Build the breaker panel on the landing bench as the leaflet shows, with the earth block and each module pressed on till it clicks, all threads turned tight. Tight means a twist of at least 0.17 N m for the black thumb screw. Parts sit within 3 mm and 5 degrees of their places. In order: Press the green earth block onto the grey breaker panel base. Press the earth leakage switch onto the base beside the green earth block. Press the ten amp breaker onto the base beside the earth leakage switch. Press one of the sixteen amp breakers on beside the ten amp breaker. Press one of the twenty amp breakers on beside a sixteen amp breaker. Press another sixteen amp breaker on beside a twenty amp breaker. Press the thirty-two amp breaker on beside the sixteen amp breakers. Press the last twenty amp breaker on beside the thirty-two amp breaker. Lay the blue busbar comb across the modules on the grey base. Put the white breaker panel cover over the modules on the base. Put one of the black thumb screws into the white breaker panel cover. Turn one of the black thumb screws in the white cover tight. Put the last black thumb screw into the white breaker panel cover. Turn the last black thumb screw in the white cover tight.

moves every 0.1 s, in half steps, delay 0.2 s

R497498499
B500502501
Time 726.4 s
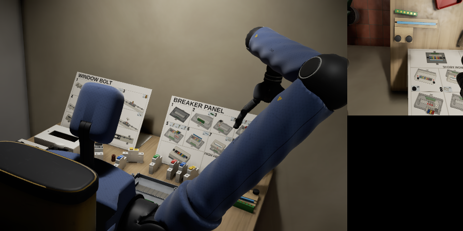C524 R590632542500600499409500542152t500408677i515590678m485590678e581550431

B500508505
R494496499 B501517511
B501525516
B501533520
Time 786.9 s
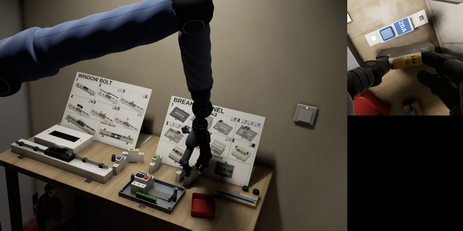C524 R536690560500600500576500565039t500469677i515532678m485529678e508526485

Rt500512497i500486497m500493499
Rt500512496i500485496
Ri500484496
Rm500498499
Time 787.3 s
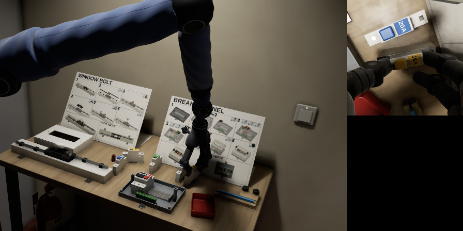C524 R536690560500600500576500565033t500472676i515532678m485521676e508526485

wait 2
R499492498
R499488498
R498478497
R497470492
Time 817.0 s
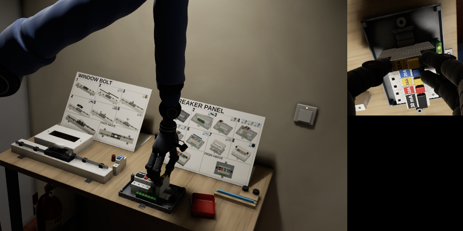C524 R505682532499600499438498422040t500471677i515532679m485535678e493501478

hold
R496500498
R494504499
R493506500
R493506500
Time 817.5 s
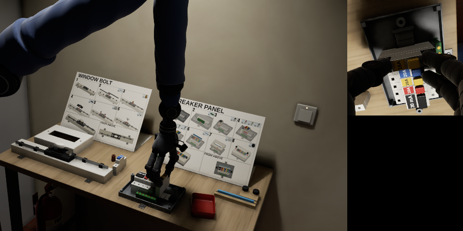C524 R504683532499600499438498422041t500471677i515532679m485537678e493501478

R492506498
R492506498
R493504500
R494504499501500502500
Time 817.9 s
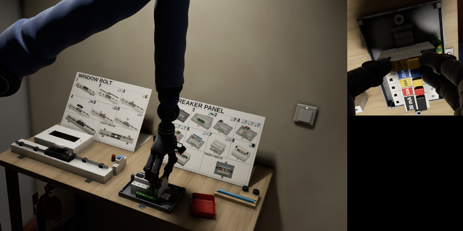C524 R503685532499600499438498422041t500471677i515532679m485537678e494503479

R496504501
R497506499t500502499i500491498m500508500
R498506501t500503499i500490497m500509500
R498494501t500505499m500509500
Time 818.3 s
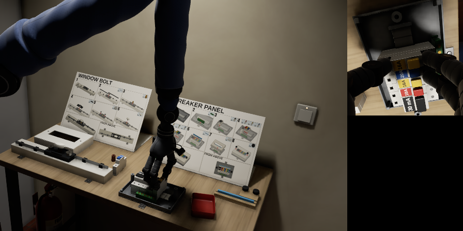C524 R502686532498600499438498422042t500471677i515532679m485538678e495504479

R497490499t500508499i500490498m500506500
Rt500511498i500490497m500502500
Rt500512497
hold
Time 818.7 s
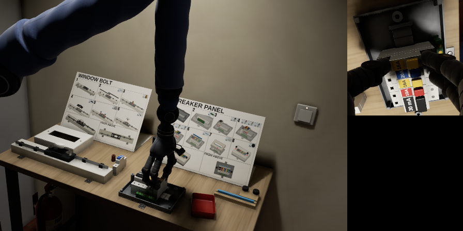C524 R502686532498600499438498422047t500470677i515531679m485548678e495504479

hold
hold
R498492501502500499500
R498490501
R499496498
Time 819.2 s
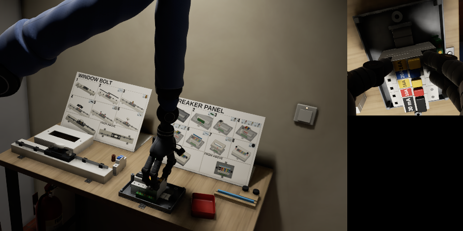C524 R502686532498600499438498422046t500472677i515533679m485548678e495504479

R499502498
R499504498
R497504499
R497504499
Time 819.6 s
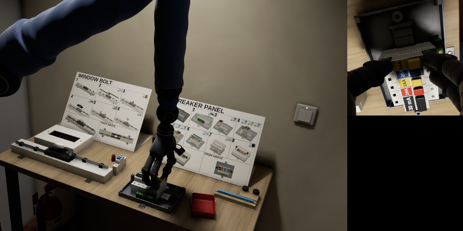C524 R502686533498600500438499422046t500472677i515533679m485548678e495504479

R497506499
R497506499
R497504499
R497496499
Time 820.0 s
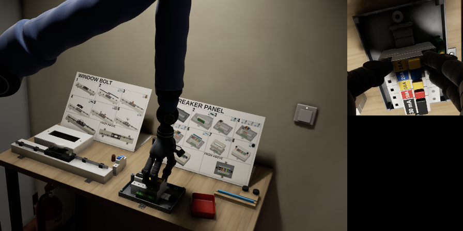C524 R502688533498600500438499422046t500472677i515533679m485548678e496505479

hold
R499498498
hold
hold
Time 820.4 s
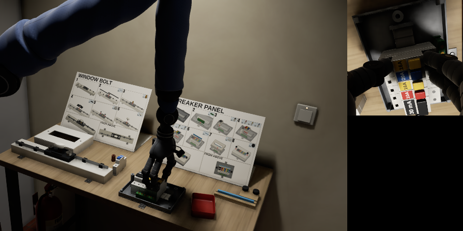C524 R502688533498600500438499422045t500472677i515533679m485548678e496505480

hold
R497504499
R497510499
R496512498t500499500i500492499m500499500
R496516498t500498500i500493500
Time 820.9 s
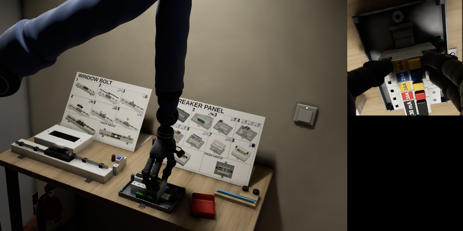C524 R503689533498600500438499422045t500473677i515533678m485548678e496506480

R499518498
R499520498i500496500m500499500
hold
R500518500
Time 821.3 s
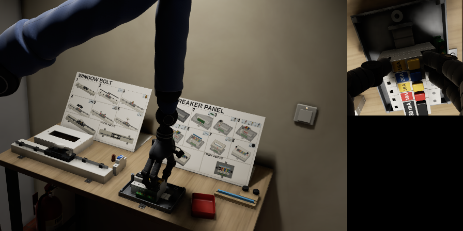C524 R502689533499600499438499422046t500471676i515532678m485547678e497506480

R500510500
R499500498
R499496498i500497500
R497494499
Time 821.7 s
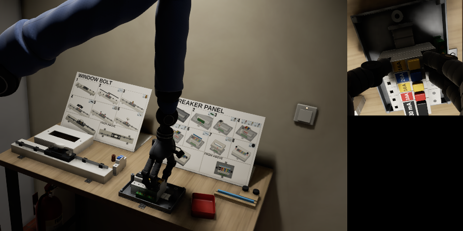C524 R502689533498600499438498422046t500470676i515532678m485546678e497506480

R497494499
R497494499
hold
Ri500497500
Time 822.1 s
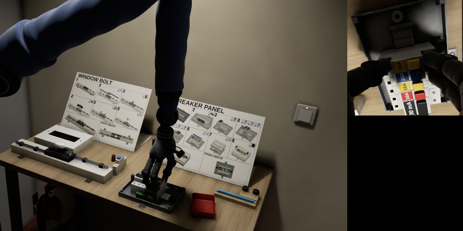C524 R502689533498600500438498422047t500470677i515533678m485546678e496505480

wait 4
R498498501
hold
hold
Rt500491500i500505500
Ri500507500
Rt500491500i500507500
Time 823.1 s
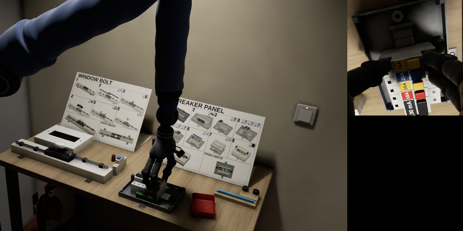C524 R502688533498600500438499422048t500469677i515533679m485546678e496505480

Rt500495500i500504500
Rt500498500i500500499
hold
Rt500501500
hold
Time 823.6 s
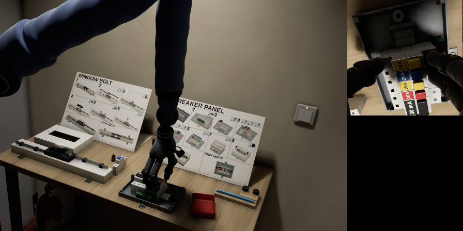C524 R502688533498600500438499422060t500460677i515539678m485546678e496505480

hold
R497492499i500499500m500495500
R497486499
R497474499m500495500
R497462502500498500500m500495500
R491446511500492500500t500504500i500498500m500498500
R484438526498484501500t500501500i500501500m500497500
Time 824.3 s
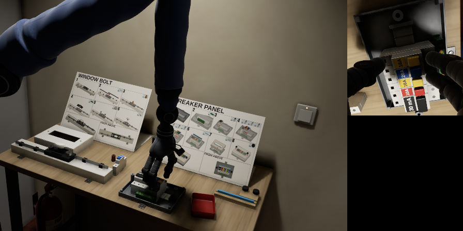C524 R502685533498600500438499422057t500460677i515538678m485541678e493502478

R482450558498474501500i500501500
R485470592500466500500i500501500
R495498610501466497500t500499500
R501518608501470497500
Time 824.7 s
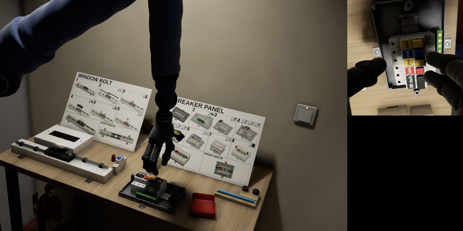C524 R499674542498600499450498413054t500461677i515538678m485538678e491497483

R503524594502476499500
R501518572503480498500
R497510546503486498500
R495504525502492499500
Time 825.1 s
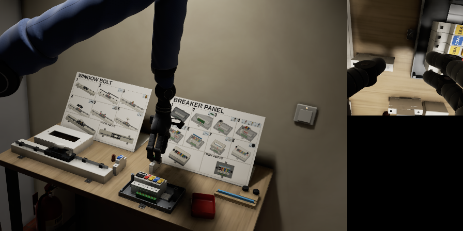C524 R500677562499600499468498405055t500461677i515538678m485538678e497504494

R497500509
hold
hold
hold
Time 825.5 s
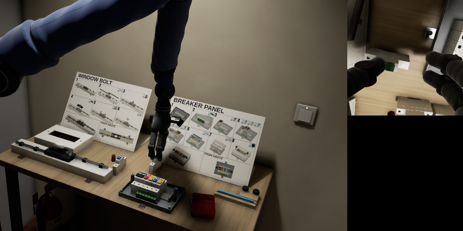C524 R500679569500600499475499403055t500461677i515538678m485538678e499508498

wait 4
R499498503502498499500
R500500510502496499500
R498506518500494500500
R496514527500492500500
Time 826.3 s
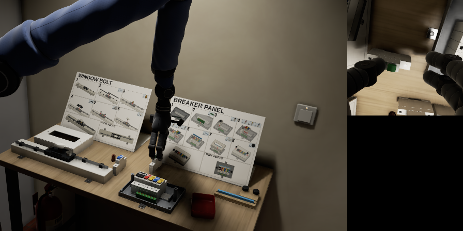C524 R500679570500600500476500403055t500461677i515538678m485538678e499509499

R495528528502492499500
R493540522502492499500
R495538513
R496528505500498500500
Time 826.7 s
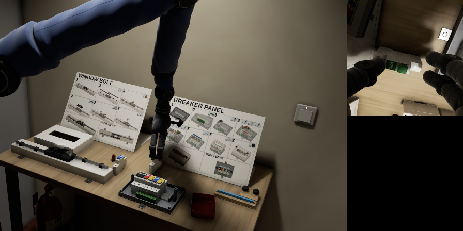C524 R500686576500600500482500402055t500461677i515538678m485538678e503515504

R497514499
R496506498502498499500
hold
hold
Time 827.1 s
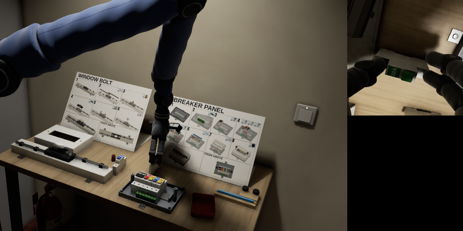C524 R500690577500600500483500401055t500461677i515538678m485538678e505519506

hold
hold
Rt500509500i500492500m500492500
Rt500512500i500488500m500488500
Rt500505500i500488500m500488500
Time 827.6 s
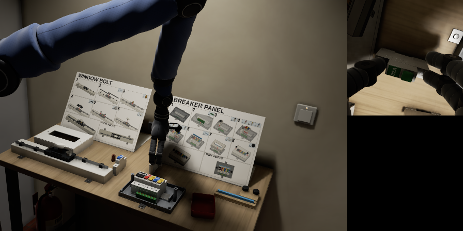C524 R499690577500600500483500401054t500461677i515538678m485538678e505519506

Rt500502499i500500499m500500499
Rt500506498i500500499m500498499
Rt500513496i500497498m500495498
Rt500513496i500494498m500492498
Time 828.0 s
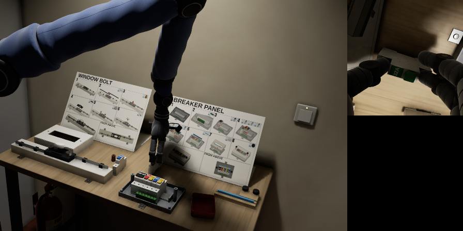C524 R499690577500600500483500401040t500467677i515528678m485531678e505519506

Rt500513496i500492498m500489497
Rm500487497
Rt500511497m500486497
Ri500498500
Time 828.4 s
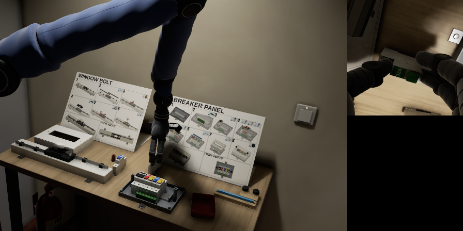C524 R499690577500600500483500401033t500472676i515522675m485532678e505519506

R499494498t500505499i500503501m500490498
R498490497t500503500i500505502m500491499
R501480494
R505468489m500492499
R511458478
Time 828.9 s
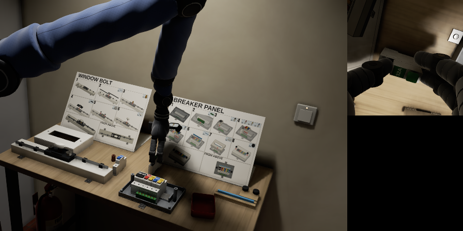C524 R499690577500600500483500401034t500471676i515523676m485532678e505519506

R522450461t500506498m500492498
R536444442497498499500t500508498i500499500m500491498
R548442424496498498500t500509497i500497499m500490497
R556446409496498498500t500510497m500489497
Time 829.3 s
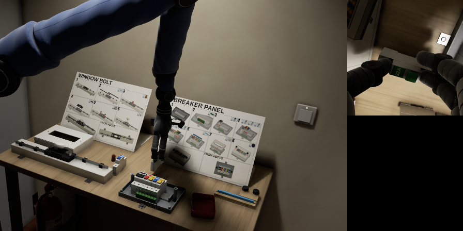C524 R503681571501600500483500401036t500470677i515525677m485532678e499507499

R561454398496498498500t500511497i500496499m500487497
R561466391496496498500t500512496i500496499m500486496
R558474383496496498500i500497499
R530492398t500513496i500497499m500484496
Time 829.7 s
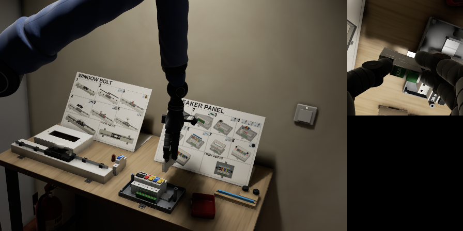C524 R514672554502600498485498401033t500471676i515522676m485532678e492497490

R484518424500500500500t500512497
R454538454501502502500
R450540476502502503500
R458538488e525534495
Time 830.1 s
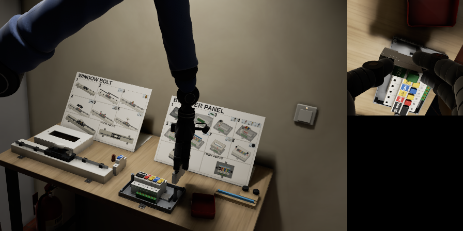C524 R519672531502600497487498401031t500472676i515518675m485532678e487493481

R469536494499500503500e528536503
R479534497e527534508
R490528500501500502500e524530510
R494520499
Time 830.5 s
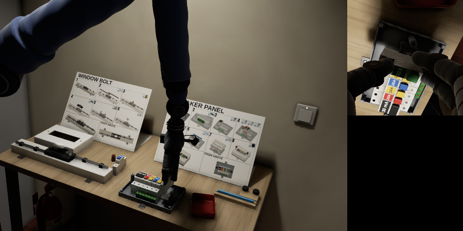C524 R511681529500600498486498401030t500472676i515518675m485533678e491498480

R496510498
R497504499
hold
hold
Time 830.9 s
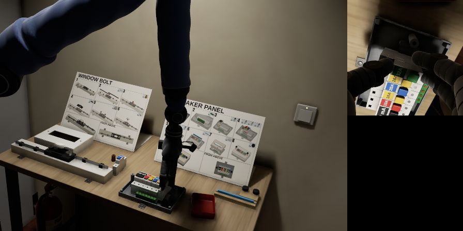C524 R510685529500600499486499401030t500472676i515518675m485533678e493501481

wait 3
R497498499
hold
hold
Rm500482495
hold
hold
R497498502
R497500502
R496502501499500498500
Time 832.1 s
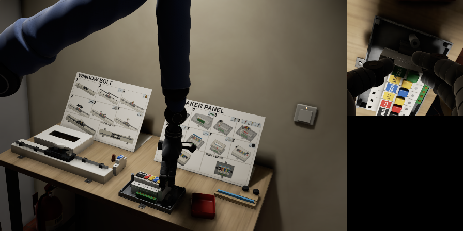C524 R510686529500600499486499401030t500472676i515518675m485532678e494501481

R496504501
R496504501
R497502499
R497502499
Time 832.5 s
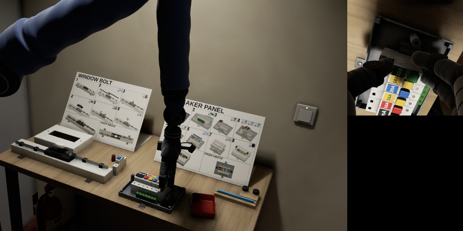C524 R510687530500600498486498401030t500472676i515518675m485532678e494502482

R497504499
R497506499
R497506499
R497496499t500511497m500484496
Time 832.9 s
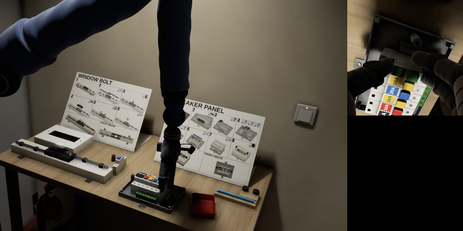C524 R510688530500600498486498401030t500472676i515518675m485532678e495504483

hold
Rm500482495
hold
hold
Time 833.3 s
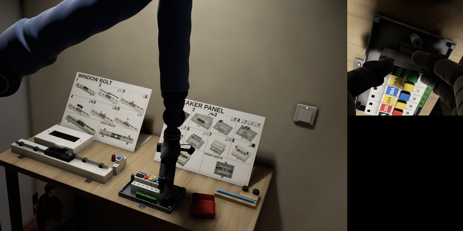C524 R510688530500600498486498401031t500472677i515518675m485532678e495503483

hold
R499502498
R497508499
R497512499m500484496
R497516499
R497518499t500513495m500486497
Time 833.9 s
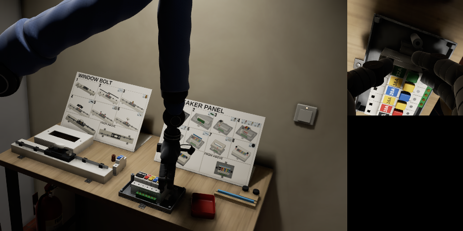C524 R510689530500600498486498401031t500472677i515518675m485532678e496504483

R497518499
hold
hold
R497508499
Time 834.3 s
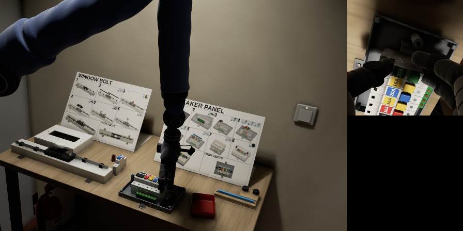C524 R510689530500600498486498401030t500473675i515518675m485533677e496504483

R496502498
R496496498
R496494498
hold
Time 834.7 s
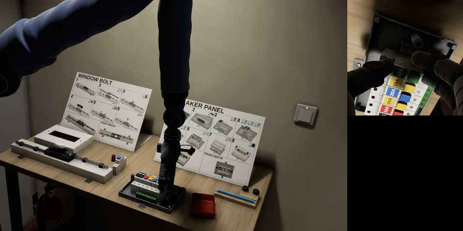C524 R510689530500600498486498401030t500473675i515518675m485533678e496504483

R497494499
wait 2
Rt500506498m500492498
Rt500499500m500499500
Rt500498500i500502500m500501500
Rt500498500i500503500m500503500
Rt500497500i500505500m500504500
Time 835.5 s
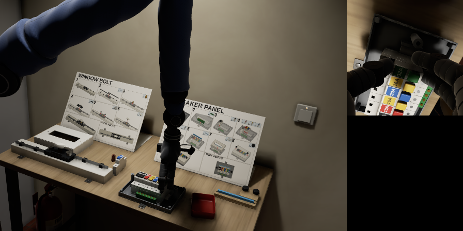C524 R510689530500600498486498401031t500472676i515518675m485534678e496504483

Rt500491500i500513501m500507499
Ri500515502m500505499
Rt500493501i500513503m500501500
Rm500497501
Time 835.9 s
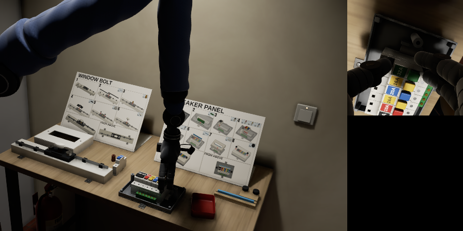C524 R509688530500600498486498401041t500468676i515524675m485539678e495503483

Ri500504501
Rm500498500
hold
hold
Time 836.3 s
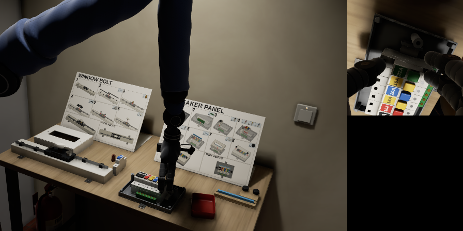C524 R509689530500600498486498401055t500461677i515538678m485538678e495503483

R497492499
R497482499
R494470499
R486458505
R462450523498500497500
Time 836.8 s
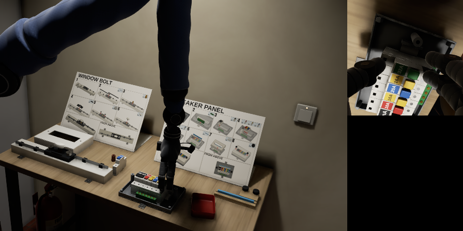C524 R509686530500600498486498401055t500461677i515538678m485538678e495502482

R437450543497498495500
R417468566497496495500
R407492584498498494500
R404510594497498492500
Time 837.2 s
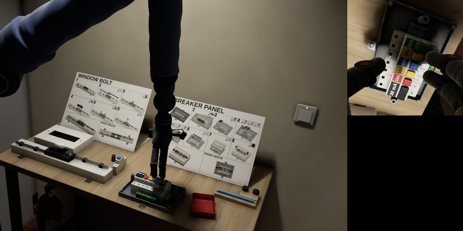C524 R497676539504600497487497401055t500461677i515538678m485538678e490495485

R408514592498498494500
R416514579498498494500
R429512560501498494500
R448508540
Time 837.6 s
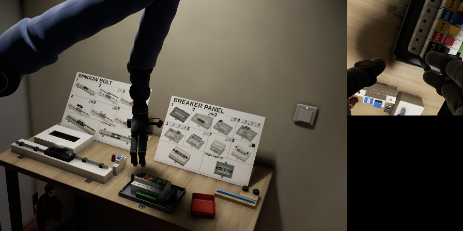C524 R479679558509599495488496401055t500461677i515538678m485538678e498506502

R469502521502500499500
R484498508
R493498500
hold
